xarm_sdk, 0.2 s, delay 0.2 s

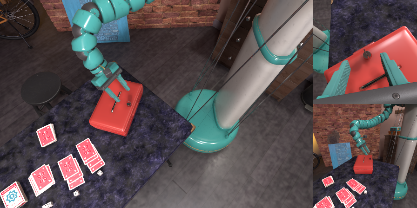R 543 230 153, -47 34 -82, 59 81 0, 55. Camera 395 641 835, 1 -46 -89, -100 2 -2
arm.set_servo_cartesian([543.1, 229.6, 153.4, -180.0, -35.0, 144.1])
arm.set_gripper_position(424)

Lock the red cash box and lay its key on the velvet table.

arm.set_servo_cartesian([538.4, 234.9, 140.5, -179.9, -34.9, 144.0])
arm.set_gripper_position(231)
